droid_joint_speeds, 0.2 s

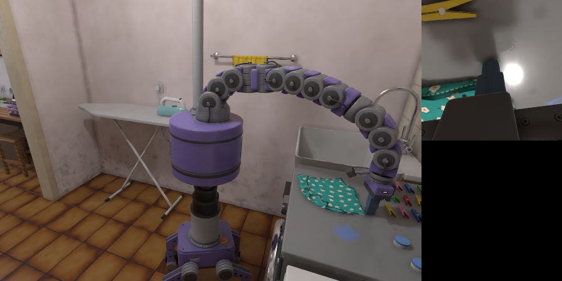R joints 20 28 14 7 -2 22 -28, 546 -432 867, 0 0 -100, -33 -94 0, 0. Torso joints 184. Base. Camera -91 -1059 1401, 10 92 -37, 99 -10 1

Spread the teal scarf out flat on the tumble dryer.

[0.08, 0.10, -0.07, -0.26, 0.16, 0.26, -0.01, 1.00, 0.000, 0.000, 0.000, 0.00]
